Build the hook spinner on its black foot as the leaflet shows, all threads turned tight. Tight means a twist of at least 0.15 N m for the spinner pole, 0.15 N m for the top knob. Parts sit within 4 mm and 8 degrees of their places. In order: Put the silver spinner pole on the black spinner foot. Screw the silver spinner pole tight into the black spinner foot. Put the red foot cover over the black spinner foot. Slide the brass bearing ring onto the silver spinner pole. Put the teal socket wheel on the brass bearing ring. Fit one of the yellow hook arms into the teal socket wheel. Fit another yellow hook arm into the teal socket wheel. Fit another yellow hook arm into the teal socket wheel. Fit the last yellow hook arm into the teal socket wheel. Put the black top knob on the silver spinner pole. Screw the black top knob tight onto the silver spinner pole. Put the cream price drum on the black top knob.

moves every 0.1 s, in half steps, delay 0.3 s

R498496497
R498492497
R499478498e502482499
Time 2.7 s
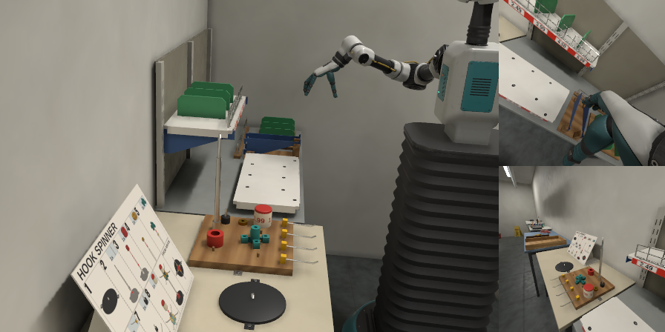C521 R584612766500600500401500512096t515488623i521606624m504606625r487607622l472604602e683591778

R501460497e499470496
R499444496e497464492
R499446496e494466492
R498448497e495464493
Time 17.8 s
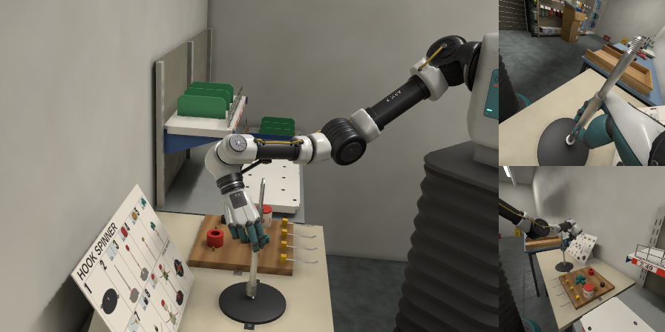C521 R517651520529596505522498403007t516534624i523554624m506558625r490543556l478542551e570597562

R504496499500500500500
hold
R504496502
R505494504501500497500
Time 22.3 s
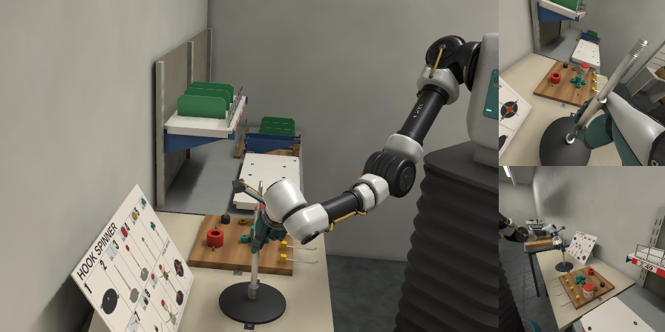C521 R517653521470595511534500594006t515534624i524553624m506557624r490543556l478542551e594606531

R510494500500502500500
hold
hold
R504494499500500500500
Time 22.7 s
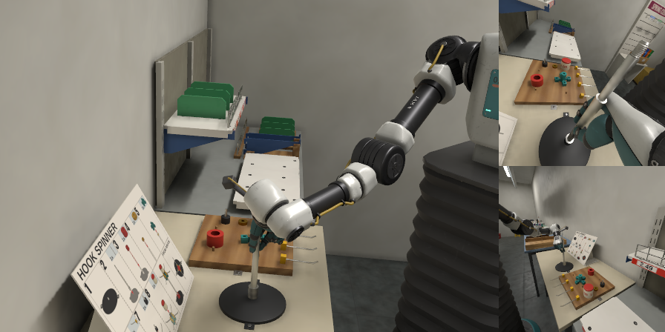C521 R517653521474595517554499584006t515534624i524553624m506557624r490543556l478542551e586597527

hold
hold
hold
R503494501500500500500
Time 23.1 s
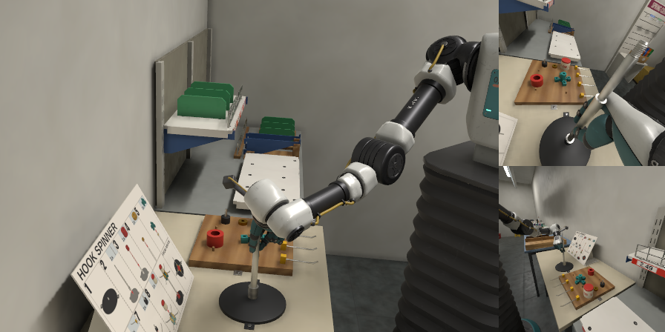C521 R517653521474595517554500584006t515534624i524553624m506557624r490543556l478542551e586596527

hold
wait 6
R507494500500496500500t498517494i499498500m499486493
R510496500502486499500t499507498i500499500m500495498
R510498500502460499500t500499500i500501500m500501500
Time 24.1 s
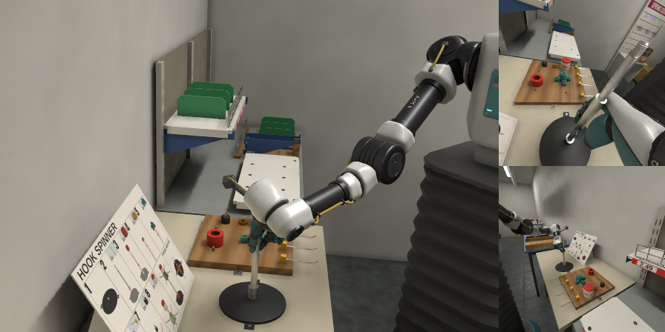C521 R517653521474595517554500584006t515534624i524553624m506557624r490543556l478542551e585596527

R509498503500432500500t500497500i500503500m500503500
R509498506500412500500t499496500i500504500m500505500
R509500506500402500500
R505500507501398502500i500502499
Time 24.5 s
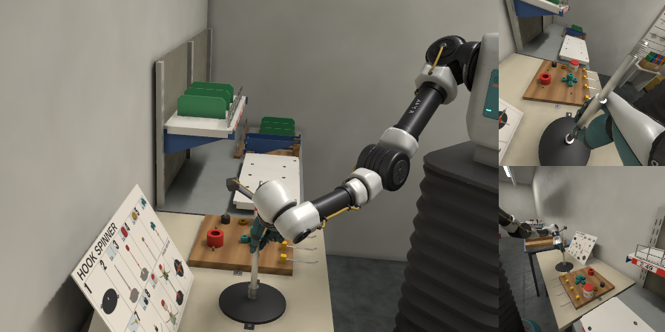C521 R517653521472595512536499593009t516532624i524554625m506558625r490543556l478542551e590601529

R502500506499396503500t499500500
R499500506499396503500t499501500
R498500504499394503500t500501500
R499500503497394502500
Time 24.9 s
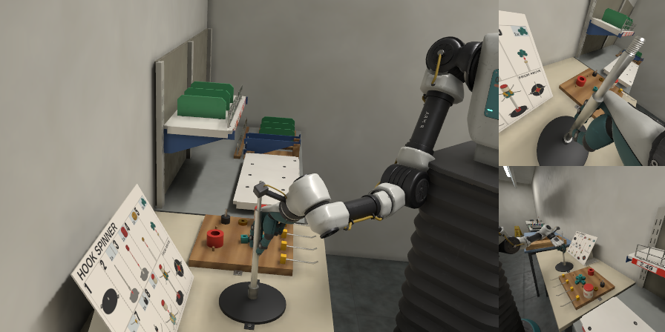C521 R518653522471595490466500594016t515529624i524558625m506562625r490543556l478542551e608617540

R498500501497396502500
R497500499498402501500
R499500498497408499500i499497500
R498502497496412498500
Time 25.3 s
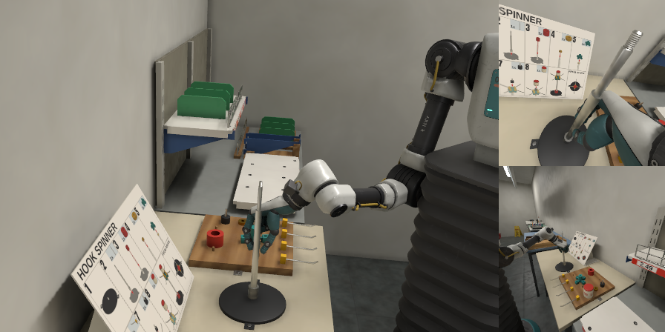C521 R518654522486595471410500543016t515530624i524560625m506562625r490543556l478542551e617625560

R498502497496414498500i499495499
R498502497497416499500
R499502498499418498500i500495498
R499500498498420497500
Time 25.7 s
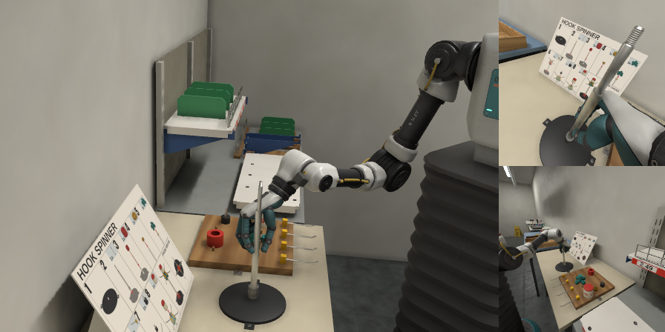C521 R518655522508594468403500477017t515530624i524561625m506562625r490543556l478542551e609622581

R499500498499422496500
R498500497501420497500i499496499
R499500496501418497500
R501498494499422496500
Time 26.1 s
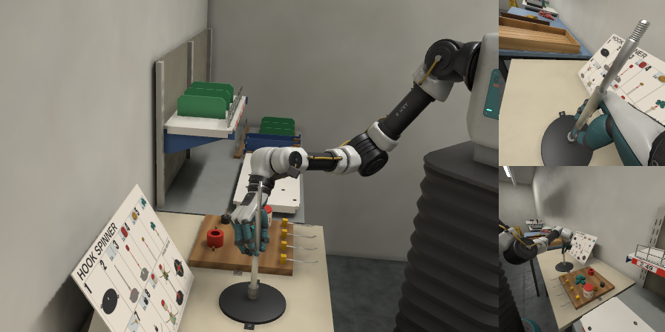C521 R517656521525594477433500426016t515530624i525559624m506562625r490543556l478542551e594614588

R504498495501428497500
R502496496500436500500i499497499
R503494498500448500500
R503494498500458500500i499498499
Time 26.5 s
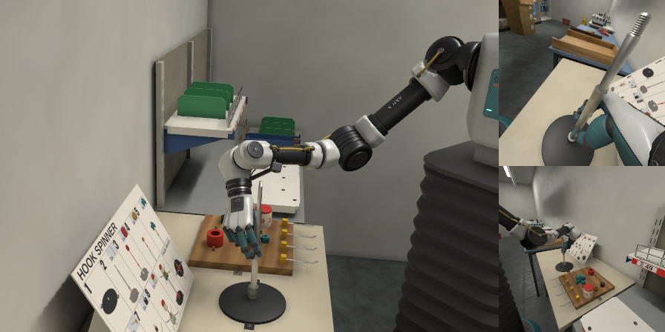C521 R517656521535593495484501401015t515530624i524557624m506562625r490543556l478542551e578606575

R506494498500468500500
R506494498500482500500i499498499
hold
Ri500499500
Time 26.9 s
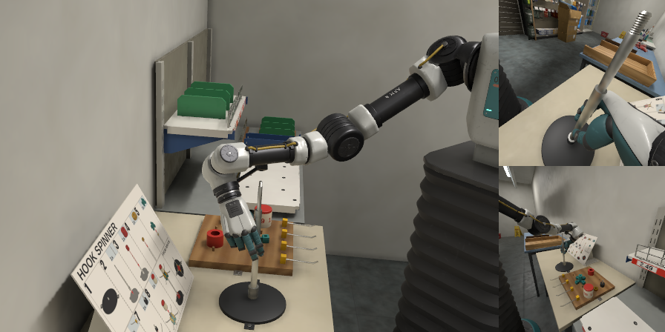C521 R517657521535593508521500402015t515530624i524557624m506562625r490543556l478542551e568593558

hold
Ri500499500
Ri500500499
R506494501
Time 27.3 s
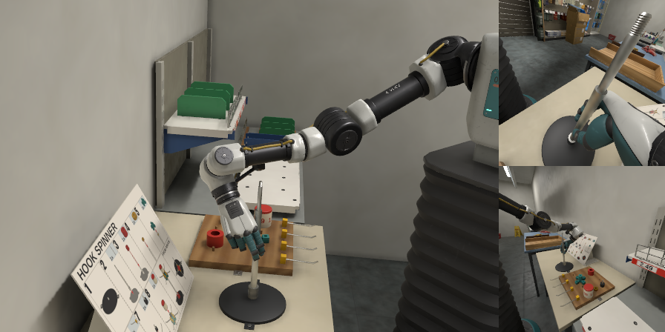C521 R517656521535593509526500403015t515530624i523557624m506562625r490543556l478542551e565588554

R507494503i500501500
R507496503
hold
Ri500504501r500499502l500499501
Rt500502500i500501501m500499500r500498507l501498506
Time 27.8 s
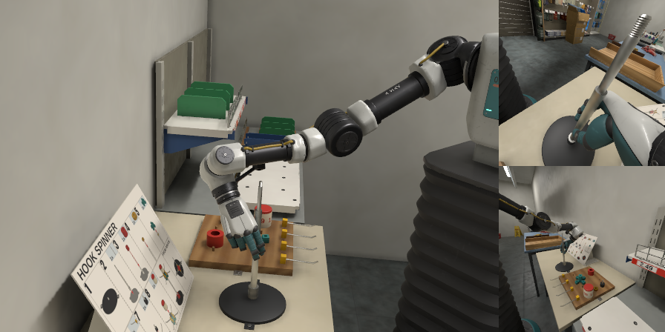C521 R517656521535593509525500403015t515530624i524557624m506562625r490543556l478542551e566589554

R503494498t500505500i500498501m500496500r500498510l501497509
R502494496500504500500l501498507
R501496497500510500500t500504500i500496500m500496500
R503496501500514500500t500499500i500495500m500496500
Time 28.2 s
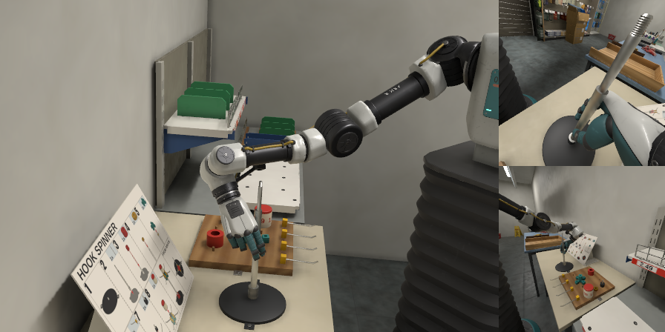C521 R518656521535593509525500403016t515530624i524560625m506562625r490541558l478541553e566589555

R504496502499528503500i500497500m500501500
R505498504501544502500t500508498i499497499m500498499r500500499
R505498507500552500500t501519494i498495497m500495497r500500497l500500498
R503496505500564500500t502524491i498491495m500490495l501500497
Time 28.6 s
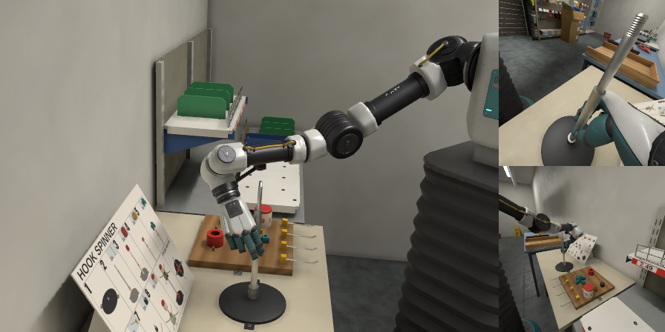C521 R517656520536593507519500402010t516532625i524556626m506559625r490540566l479539560e567592557

R503496505500576500500t503522492i498490496m499489495r500500497
R505496504498582501500i498490496m499488495r500500497l501501497
R505496504498584501500m499487494
R505496504499584498500t504520493r500500497l500500498
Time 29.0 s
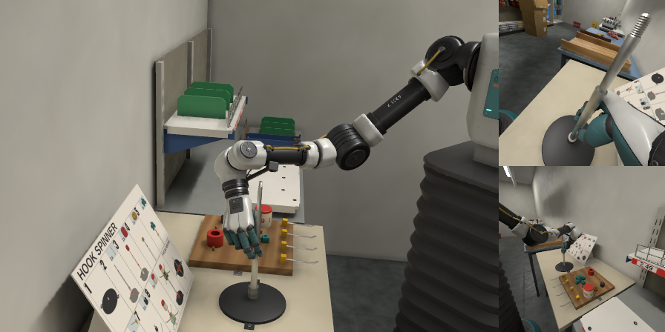C521 R517656521535593494481501402007t514535624i524555625m506559625r490540564l479539558e578605573

R507496503499582498500r500501497l500500498
R507496503500584500500
R508496502500588500500r500501497l500501498
R509496503500590500500
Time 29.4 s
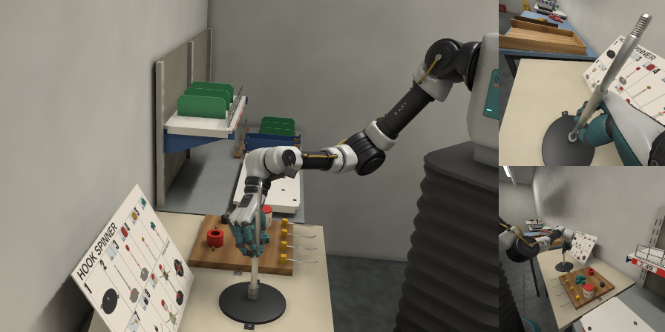C521 R518656521525593475428500430006t514536624i524555625m506560625r490540561l479540555e593614588

R508496502503588501500
R510496500502592499500t504519493r500501499l500501499
R510496500502596499500
R510496500502602499500
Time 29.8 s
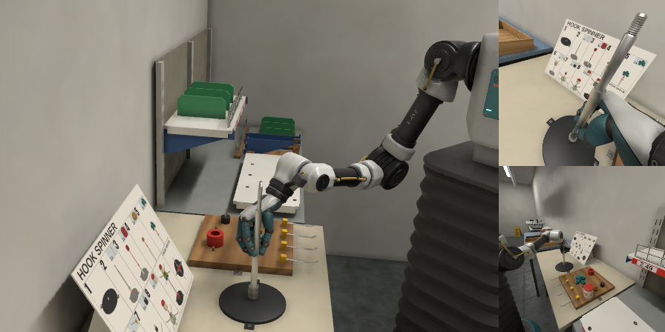C521 R518656521505593463401500487006t515536624i524555625m506560625r490541557l478540552e609622582

R511496498503606498500
R511496498503610498500
R511496495502612499500
R510496493502610499500
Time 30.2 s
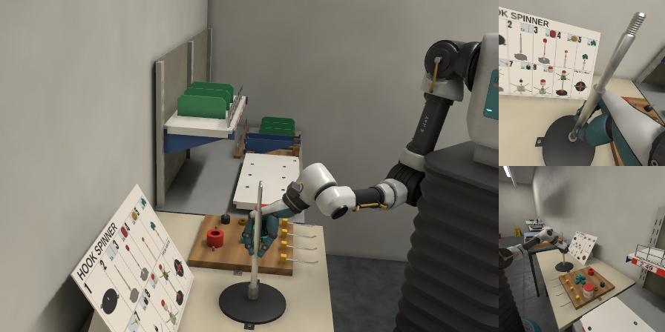C521 R518656521480593468416501554007t516536624i524556625m506560625r490542557l478541551e619625561

R510496493502606496500
R508496494502600496500
R508496494501586497500
R507496493501576497500
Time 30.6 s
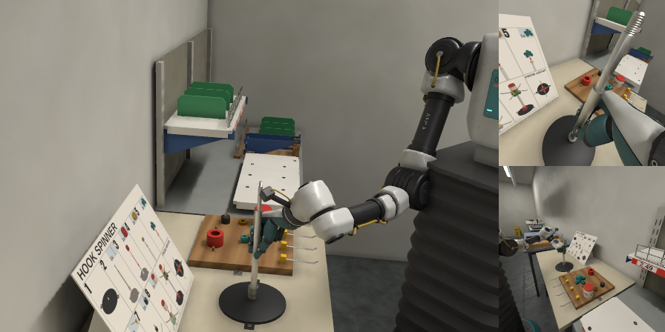C521 R518657521464593492480501598007t517535624i524555625m506559625r490542557l478541551e609617540

R507494495499554496500t501520492r499501499l500501499
R509494499499526496500
hold
hold
